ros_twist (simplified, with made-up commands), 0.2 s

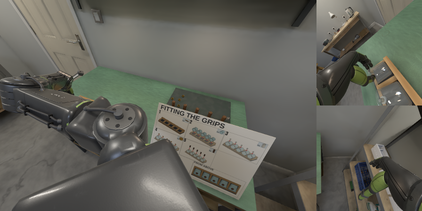R 504 -189 506, 0 0 -100, 100 0 0, 96, tips 15 -12 123, 21 106 124, 4 106 125, -13 107 122, -28 104 102. L -238 820 100, -3 5 -100, 64 -77 -5, 25, tips 15 -27 125, 24 -66 125, 6 -66 125, -10 -41 63, -22 -40 57. Base. Head 66 46. Camera 52 76 615, 28 63 -72, 91 -41 0

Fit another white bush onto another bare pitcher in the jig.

right_twist: {linear: {x: 0.000, y: 0.000, z: 0.000}, angular: {x: 0.00, y: 0.00, z: 0.00}}
right_gripper: {position: 0.096}
right_thumb: {thumb_x: 0.000, thumb_y: 0.000, thumb_z: 0.000}
right_index: {index_x: 0.000, index_y: 0.000, index_z: 0.000}
right_middle: {middle_x: 0.000, middle_y: 0.000, middle_z: 0.000}
right_ring: {ring_x: 0.000, ring_y: 0.000, ring_z: 0.000}
right_little: {little_x: 0.000, little_y: 0.000, little_z: 0.000}
left_twist: {linear: {x: 0.000, y: 0.000, z: 0.000}, angular: {x: 0.00, y: 0.00, z: 0.00}}
left_gripper: {position: 0.025}
left_thumb: {thumb_x: 0.000, thumb_y: 0.000, thumb_z: 0.000}
left_index: {index_x: 0.000, index_y: 0.000, index_z: 0.000}
left_middle: {middle_x: 0.000, middle_y: 0.000, middle_z: 0.000}
left_ring: {ring_x: 0.000, ring_y: 0.002, ring_z: 0.007}
left_little: {little_x: 0.000, little_y: 0.001, little_z: 0.011}
cmd_vel: {linear: {x: 0.000, y: 0.000}, angular: {z: 0.00}}
head: {pan: 0.00, tilt: 0.00}
